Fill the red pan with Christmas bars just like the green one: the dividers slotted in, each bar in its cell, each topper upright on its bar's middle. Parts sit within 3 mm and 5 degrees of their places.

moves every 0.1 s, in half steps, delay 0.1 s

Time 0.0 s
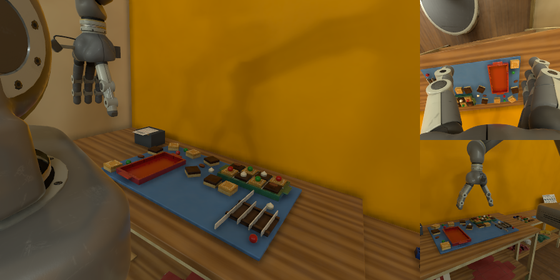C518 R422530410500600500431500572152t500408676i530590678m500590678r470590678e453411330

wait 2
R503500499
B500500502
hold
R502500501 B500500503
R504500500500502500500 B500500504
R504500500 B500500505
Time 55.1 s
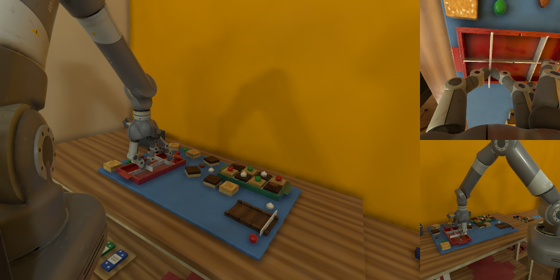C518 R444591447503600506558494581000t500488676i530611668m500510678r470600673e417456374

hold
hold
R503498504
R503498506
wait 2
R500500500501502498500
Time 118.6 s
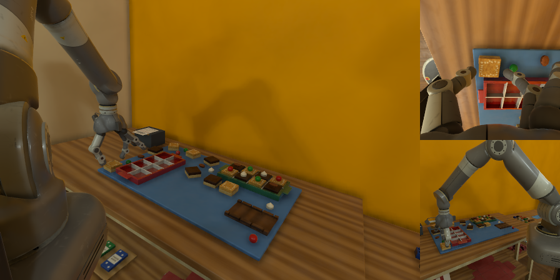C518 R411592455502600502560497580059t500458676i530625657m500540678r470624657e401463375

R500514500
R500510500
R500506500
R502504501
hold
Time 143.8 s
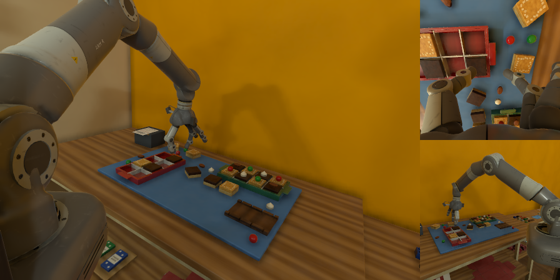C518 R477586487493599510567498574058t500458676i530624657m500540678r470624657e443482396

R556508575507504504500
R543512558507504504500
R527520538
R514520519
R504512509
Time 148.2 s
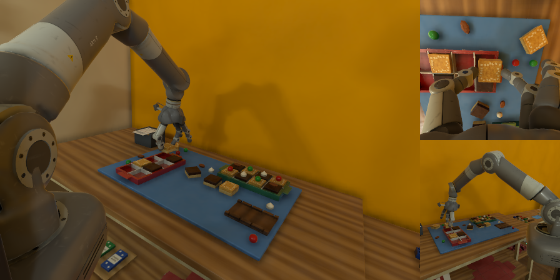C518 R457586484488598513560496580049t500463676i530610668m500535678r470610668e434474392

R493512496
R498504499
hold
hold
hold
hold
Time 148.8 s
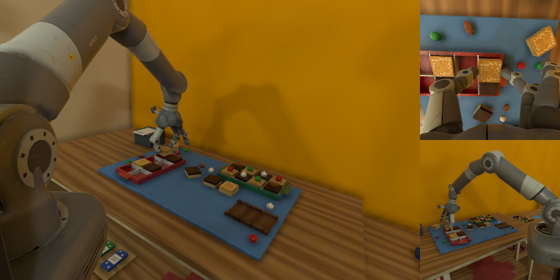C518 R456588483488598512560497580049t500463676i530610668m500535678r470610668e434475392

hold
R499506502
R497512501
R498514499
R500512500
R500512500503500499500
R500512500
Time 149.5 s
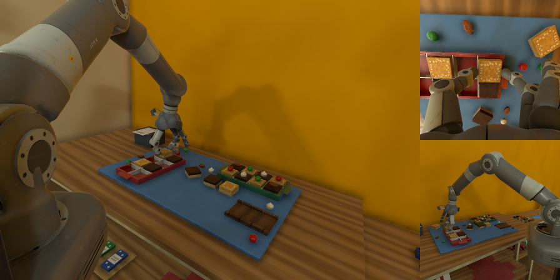C518 R456591484488598513560497580049t500463676i530610668m500535678r470610668e434476393

R500510500
R500508500
R500504500
hold
hold
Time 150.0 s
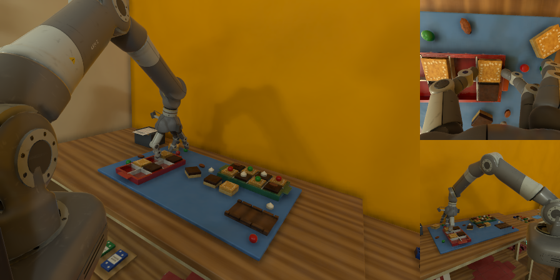C518 R456593484488598514560496580049t500463676i530610668m500535678r470610668e434477393

Rt500502500m500497500
Rt500501500m500500501
Rt500498500m500502500
R500502500t500497500m500503500
Rt500497500
R500500500i500502499m500503500r500502499
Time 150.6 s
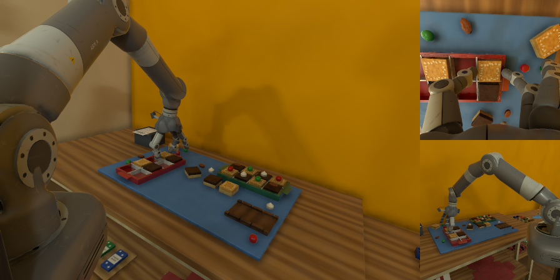C518 R456593484488598514560496580053t500460676i530611668m500537678r470611668e434477393

hold
Rm500503500
hold
Rm500501500
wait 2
R501482503500502500500t500498500
R501464510499508502500
R502464529501520503500i500506496r500506496
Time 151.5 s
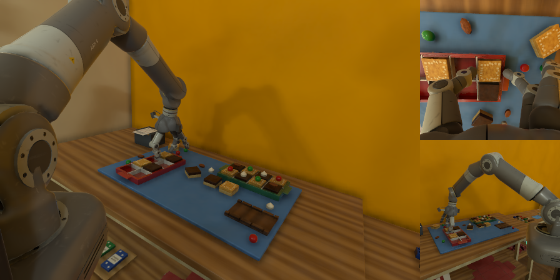C518 R456591484488598514561496579057t500459676i530612667m500539678r470613667e434476393

R505478549502532501500i500509493r500509493
R508490559503542502500i500509492r500509492
R510494560505548503500i500507494r500507494
R508496559505548503500
R508500559503548502500
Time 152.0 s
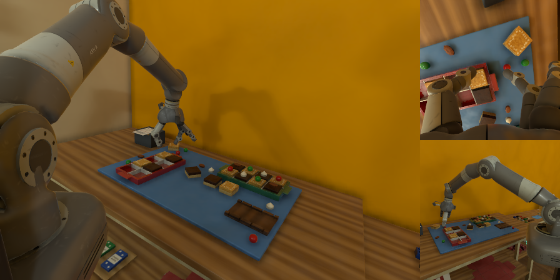C518 R458586498492598520586497551058t500458676i530623658m500539678r470623658e431486398

R507502561504548500500i500501499r500501499
R509502562506548501500
R508504559506542501500
R509510553506534501500
R506518538504524500500
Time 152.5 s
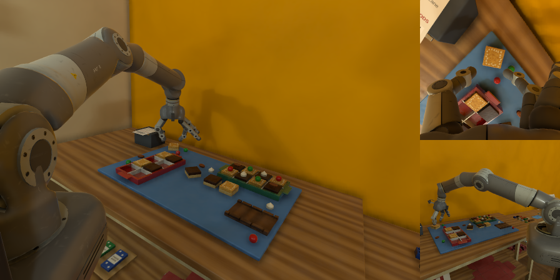C518 R460587515501597524599497510058t500458676i530625657m500539678r470625657e433505405

R502522522503514499500
R500514512503506499500
R500506504
hold
R500500500
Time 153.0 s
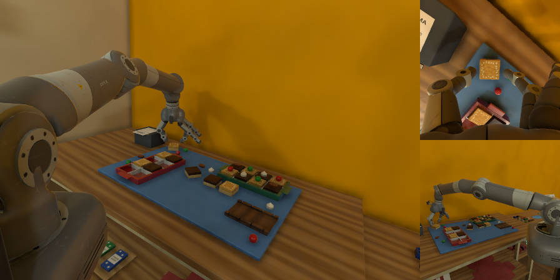C518 R461591520503597526600497500058t500458676i530625657m500539678r470625657e435511407

hold
hold
hold
R503508499
R504516497
R504518497
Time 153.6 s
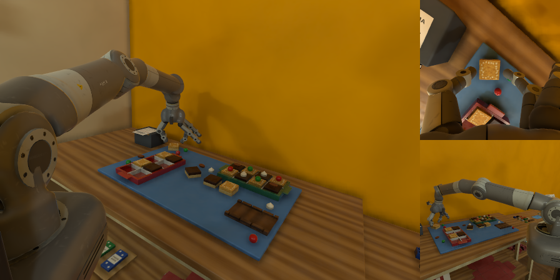C518 R461592519503597526600497501058t500458676i530625657m500539678r470625657e435511407

R500516500
R500514500
R502510501
R500506500
R500504500
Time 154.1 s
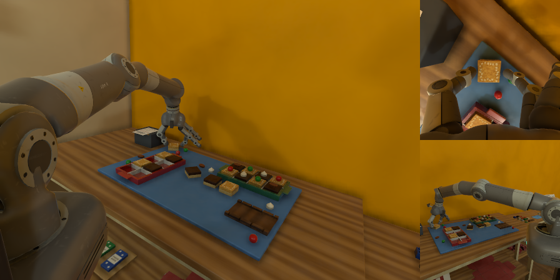C518 R461596519503597526600497501058t500458676i530625657m500539678r470625657e435513407

hold
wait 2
Rt500505500m500495500
hold
Rt500505500m500495500
Rt500505500m500495500
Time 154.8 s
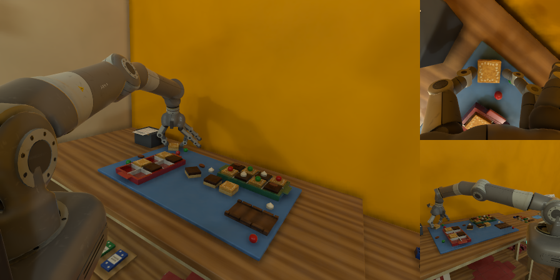C518 R461596520503597526600497501051t500461676i530625657m500536678r470625657e435513407

Rt500501500m500499500
Rt500502500i500497503m500495499r500497503
Rt500502499i500493506r500493506
Rt500503499i500493506m500494498r500493506
hold
Ri500496503m500495499r500495503
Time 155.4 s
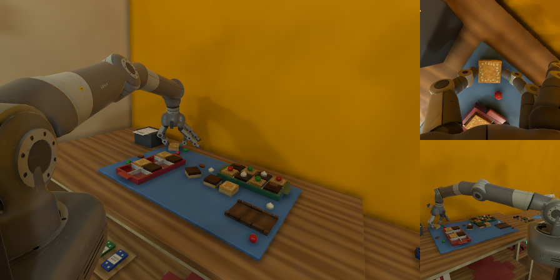C518 R461596520503597526600497501049t500462676i530619662m500534678r470619662e435513407

Ri500496503r500496503
R499490497500502500500i500496503r500495503
R500470496500504500500i500496502r500496503
R500458484500508500500
R497458464500514500500i500497502
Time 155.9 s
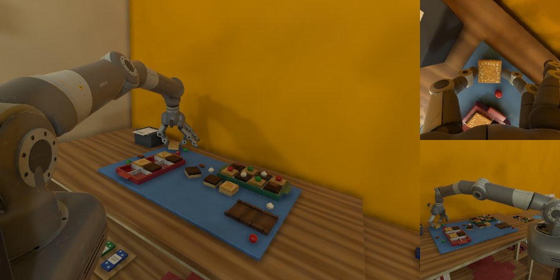C518 R461592519504597526600497498049t500462676i530612666m500534678r470612667e433507406

R494462449500516500500
R494470433500520500500
R498482418498526499500e435422461
R495488410498530499500
R492492399498536499500
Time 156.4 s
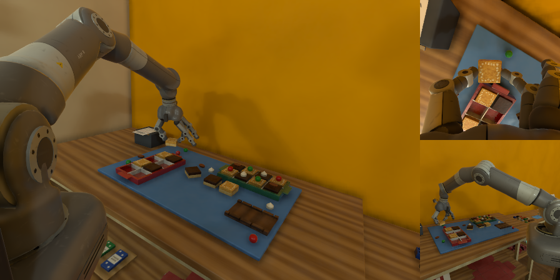C518 R461584501508596525598497478049t500462676i530611668m500534678r470611668e416483396

R494496389498540499500
R495500387498538499500
R494504396497534501500
R495508410496526500500
R498512430497518498500
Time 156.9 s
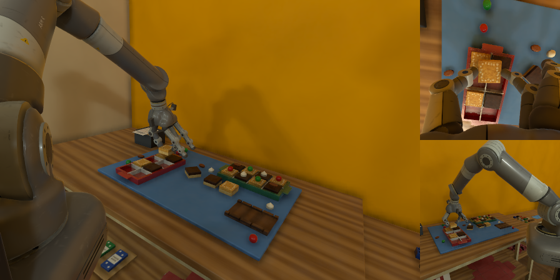C518 R459584471516596521585498447049t500462676i530610668m500534678r470611668e402469382

R499516456498512499500
R498518478498506499500
R501512494
R501504498
R500500500
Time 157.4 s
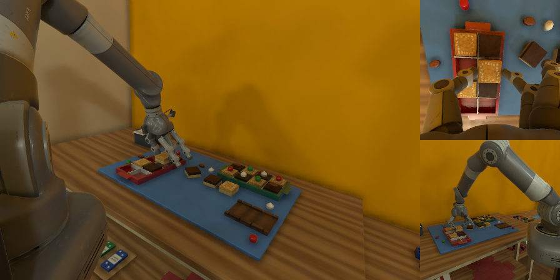C518 R459588462518596519580497440049t500462676i530610668m500534678r470611668e400468380

R500500500
hold
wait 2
R498508499
R496514500
R496514500
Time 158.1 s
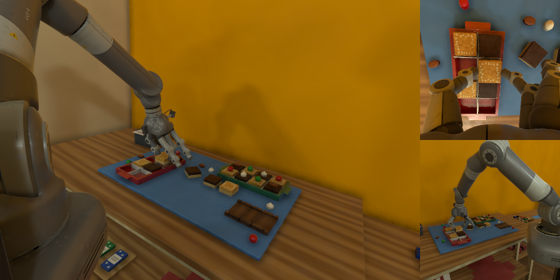C518 R458589462518597519580496441049t500462676i530610668m500534678r470611668e399469380

R498512499
R500512500
R500512500
R500510500
R501508498
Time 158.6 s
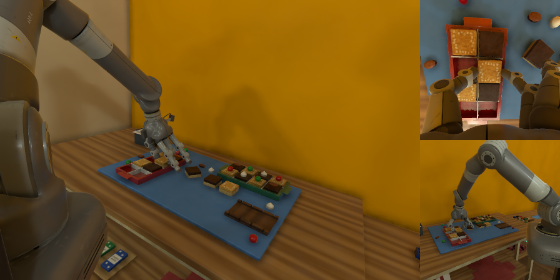C518 R458593462518597519580496441049t500462676i530610668m500534678r470611668e400470382

R500504500
R500502500
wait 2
Rt500502500m500498500
Rt500501500m500500501
Rt500498500m500502500
Rt500497500m500503500
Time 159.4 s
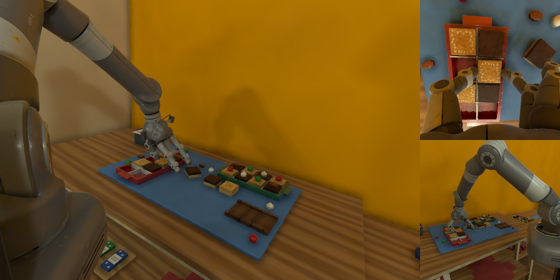C518 R458593462518596519580496441050t500462676i530610668m500534678r470611668e399471382

Rt500497500m500503500
Rm500503500
Rt500499500m500504501
hold
Rm500504501
hold
Rm500504500
Ri500502499m500504500r500502499
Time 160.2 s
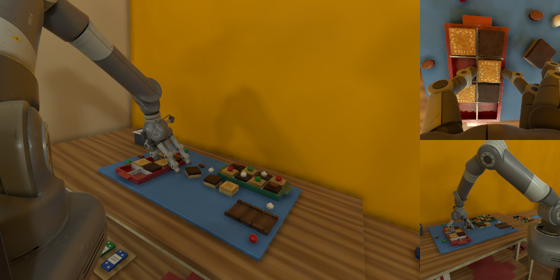C518 R458594462518596519580496441056t500459676i530610668m500538678r470611668e399471382

Ri500508494m500501500r500507495
R500490500499502502500t500499500i500510492r500510493
R502476501i500510492r500509492
R513468498497508501500i500507494r500507494
R533472491494516503500t500499500
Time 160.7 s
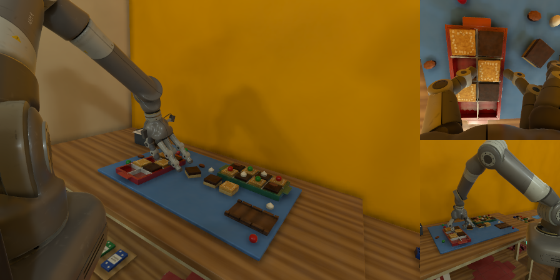C518 R458590462518597518579497439058t500459676i530621660m500540678r470621660e400470381

R548482488490522506500i500502498r500503498
R555488487489528508500i500502499
R556494486488532509500
R556498486488532509500
R558502487488530509500
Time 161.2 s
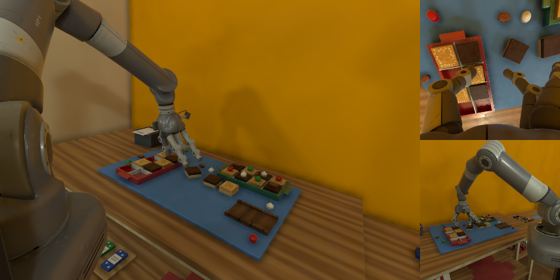C518 R472586458514599504562494421059t500458676i530625657m500540678r470625657e407474388

R558502487490530510500
R553504486492528509500
R551506487493522508500
R538512489494516506500
R525520493497512505500
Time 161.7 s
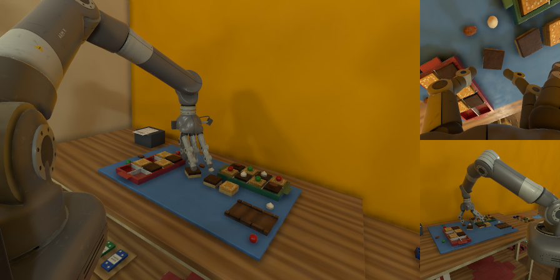C518 R487587454505600493540491409059t500458676i530625657m500540678r470625657e420481395

R511520497
R503510499
R500502500500500500500
hold
R500502500
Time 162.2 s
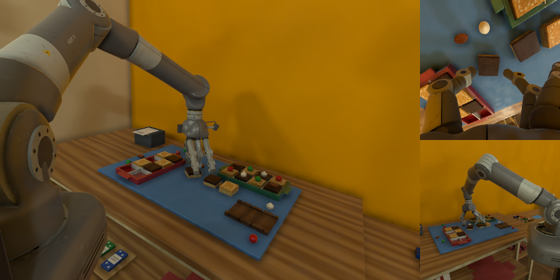C518 R489591454503600492537491407059t500458676i530625657m500540678r470625657e422483396

hold
hold
hold
R501506498
R501514498
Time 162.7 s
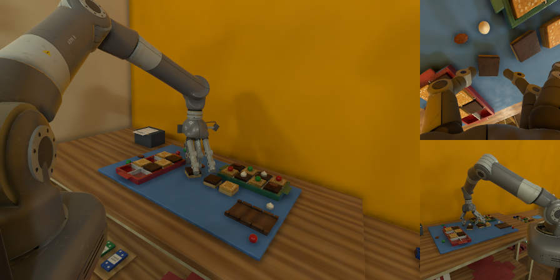C518 R489591454503600492537491407059t500458676i530625657m500540678r470625657e422483396

R500518500
R500518500
R500514500
R500510500
R500506500
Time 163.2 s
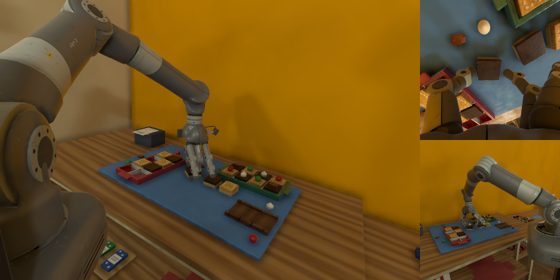C518 R489596454503600492537491407059t500458676i530625657m500540678r470625657e422485397

R500504500
hold
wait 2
Rt500505500m500495500
hold
Rt500505500m500495500
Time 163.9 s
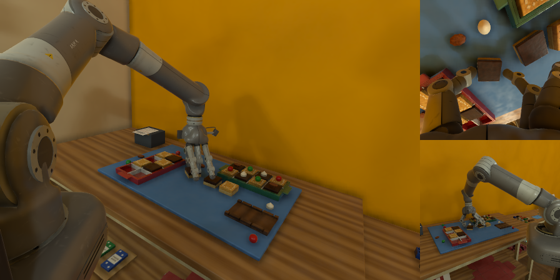C518 R489596454503600492537491407053t500461676i530625657m500537678r470625657e422485398

Rt500505500m500495500
Rt500501500m500499500
Rt500503499i500498502m500495499r500498501
Ri500495504r500496504
Rt500503499i500494505m500494499r500494505
Ri500495504r500492506
Ri500493505m500495499
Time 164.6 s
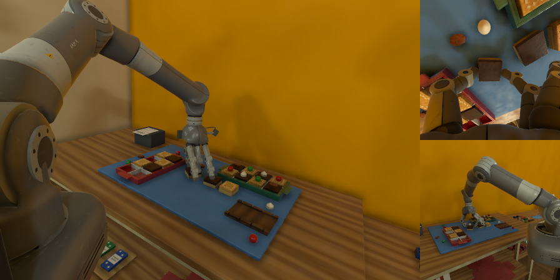C518 R489596454503600492537491407048t500463676i530620661m500534678r470620661e422485398

Rr500494504
R500488500500498500500i500494504r500496503
R497470501500496500500
R480454507500490500500i500497502r500498502
R455448518500480500500
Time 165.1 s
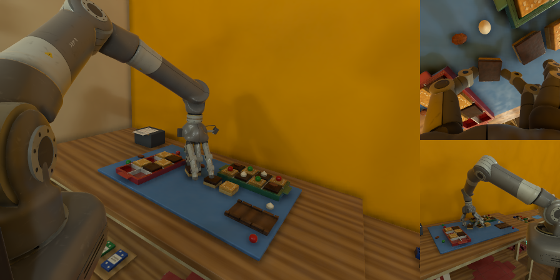C518 R488592454503600492539491408048t500463676i530612666m500534678r470612667e421482396

R428456531500472500500
R405474538500464500500
R396488542498460499500
R392496545498460499500
R401504541500464500500
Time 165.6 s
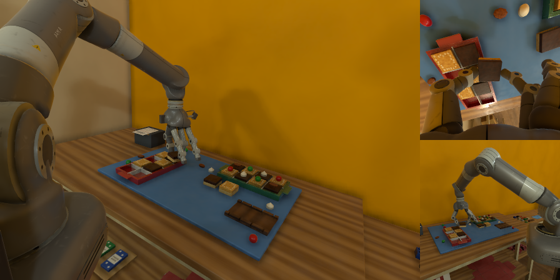C518 R465584464506600493566491425047t500463676i530611667m500534678r470611668e410478391

R416508535501472503500e467514498
R437512527501480503500e476518502
R462518515500488500500e487514502
R483518506
R495510502
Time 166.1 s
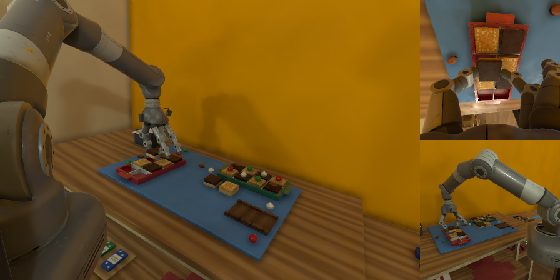C518 R447587471508600494580491441047t500463676i530611667m500534678r470611668e404482391

hold
hold
R500500500
hold
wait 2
R500506500
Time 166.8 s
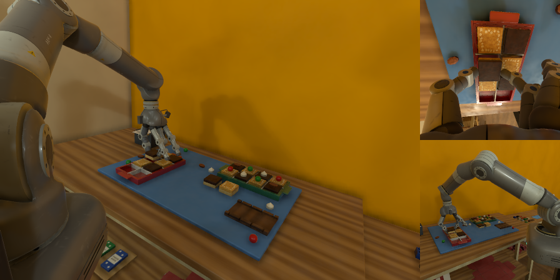C518 R446588471507600495580491441047t500463676i530611667m500534678r470611668e404482391

R499514502502498501500
R499514502
R500508500
R500506500
R500506500
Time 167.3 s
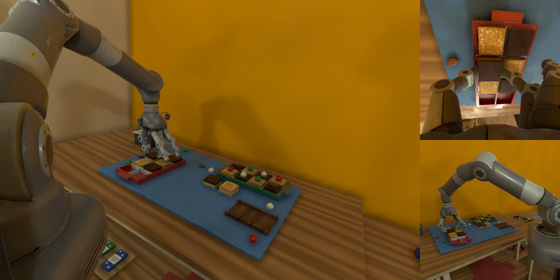C518 R446591472507600495580492441047t500463676i530611667m500534678r470611668e404483392

R500504500
R500504500
hold
R500502500
hold
hold
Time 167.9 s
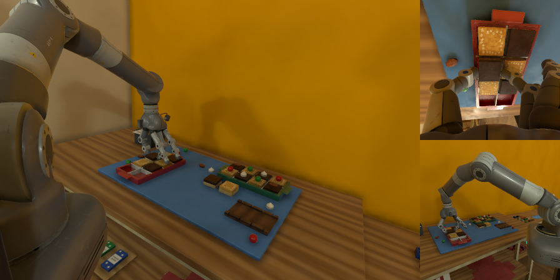C518 R446592472507600495580492441047t500463676i530611667m500534678r470611668e404484392

Rt500502500m500498500
Rt500499500m500500501
Rt500498500m500502500
Rt500497500m500503500
Rt500497500m500504500
Rt500498500
Rt500499500
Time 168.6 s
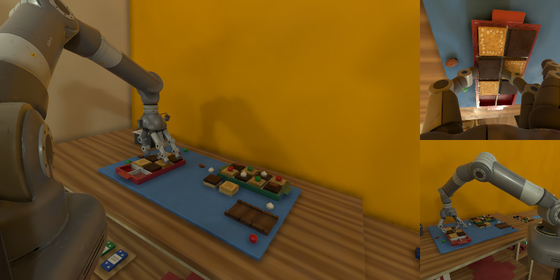C518 R446592472507600495580492441052t500460676i530611667m500535678r470611668e404484392

Rm500503500
Rm500503500
Rm500503501
Rm500503501
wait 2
R506484497500502500500t500498500m500504500
R517470491500508500500
R543470476499520502500i500506496m500502500r500506496
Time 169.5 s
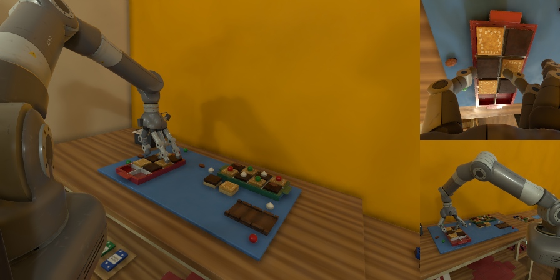C518 R448589471507600495579491439059t500459676i530611667m500541678r470611668e404482391

R568480460501532503500i500510493m500499500r500509493
R585490451502542501500i500511492m500499500r500510492
R588494449500548500500i500508494r500505496
R586498450500552500500i500504496r500508493
R584500453502552501500i500502498r500505496
